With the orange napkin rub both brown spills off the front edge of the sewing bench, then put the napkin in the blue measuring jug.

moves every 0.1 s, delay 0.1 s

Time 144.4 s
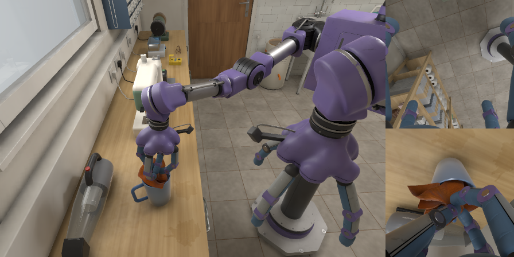C539 R467649371489599489468486406000t500514671i515500672m501531675r484499667 L552601315500600501448499586195t500610679i610500679m500390679r390500679

R500507500
hold
hold
hold
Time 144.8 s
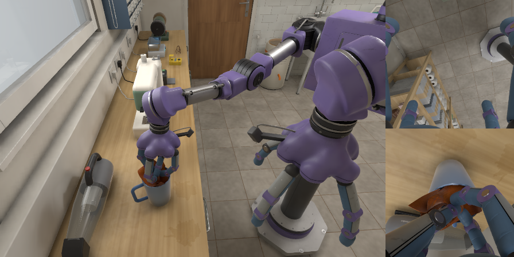C539 R467652371488599489468486406000t500514671i515500672m501531675r484499667 L552601315500600501448499586195t500610679i610500679m500390679r390500679

R500497500
R500494500t500502498i486500491m499478490r499501501
R500490499t500481506i501500500m499489497r492501507
R500488500t500461508i514501505m499499502r486501510
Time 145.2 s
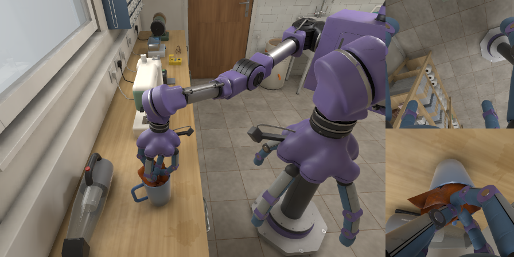C539 R467649371488599489468486406000t500511672i516497673m501529676r482500669 L552601315500600501448499586195t500610679i610500679m500390679r390500679

R500485500t500459507i517503505m499503503r486500509
R500483500t500465504i515504505
R500480500t500485500i507501502
R501477502t500479503i495500500m500495500r505500500
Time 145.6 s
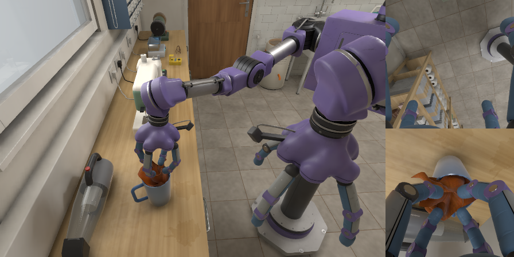C539 R467642371488599489468486406044t500467679i533501679m500531678r469500678 L552601315500600501448499586195t500610679i610500679m500390679r390500679

R505472505t500501500i499499500m500500501r500500501
R509469508t500505499
R512474509499500502500
R512482511497501504500
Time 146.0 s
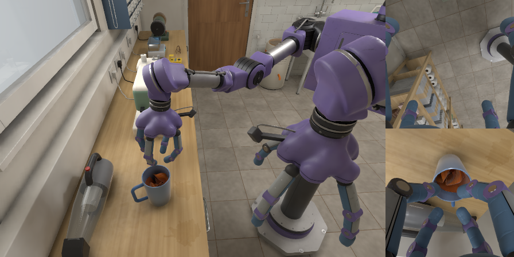C539 R470631373487599489468485406044t500466680i531500679m500530679r470500679 L552601315500600501448499586195t500610679i610500679m500390679r390500679

R513488511496501504500r499500500
R513487512496500504500
R517486515496500505500
R520485518496500505500
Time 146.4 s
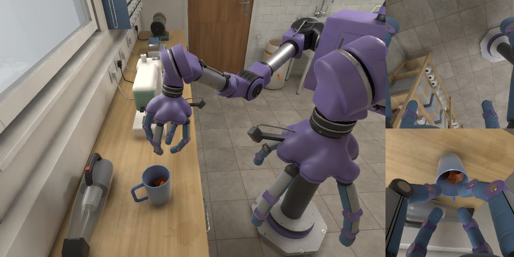C539 R476623379478596482469476408043t500468679i532500679m500531679r469500679 L552601315500600501448499586195t500610679i610500679m500390679r390500679

R518488516496500504500
R513491512497500503500
R507496507
hold
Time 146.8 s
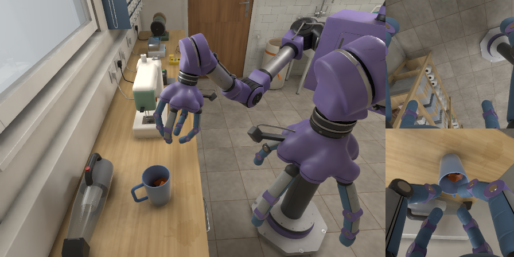C539 R482619384473594477470470409043t500468679i532500679m500531679r468500679 L552601315500600501448499586195t500610679i610500679m500390679r390500679

hold
R500500500
hold
hold
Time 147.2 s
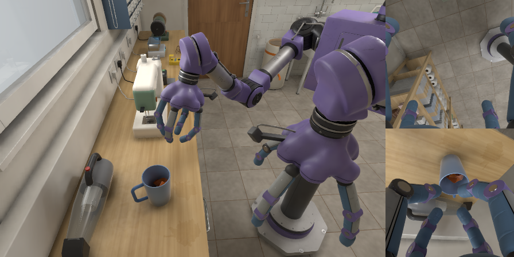C539 R482619384474594478470470409043t500468679i532500679m500531679r468500679 L552601315500600501448499586195t500610679i610500679m500390679r390500679

hold
hold
hold
hold
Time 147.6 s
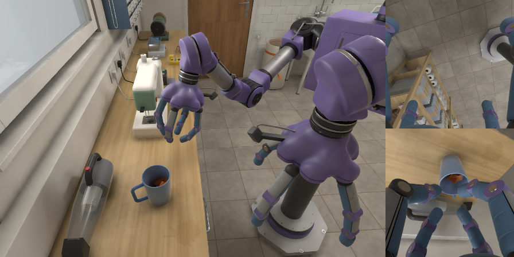C539 R482619384474594478470470409043t500468679i532500679m500531679r468500679 L552601315500600501448499586195t500610679i610500679m500390679r390500679

hold
hold
hold
hold
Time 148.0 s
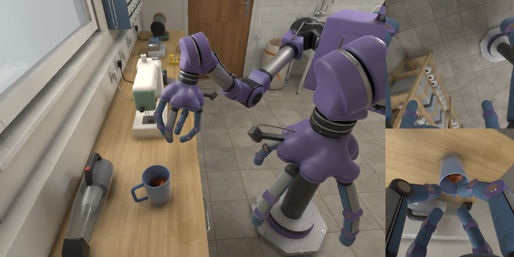C539 R482619384474594478470470409043t500468679i532500679m500531679r468500679 L552601315500600501448499586195t500610679i610500679m500390679r390500679

hold
hold
hold
hold
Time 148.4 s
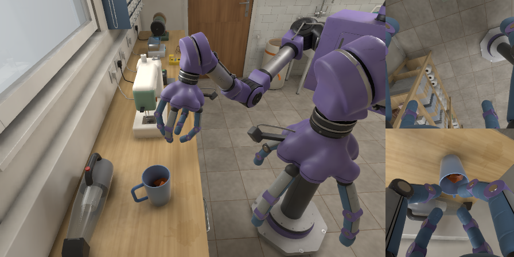C539 R482619384474594478470470409043t500468679i532500679m500531679r468500679 L552601315500600501448499586195t500610679i610500679m500390679r390500679

done
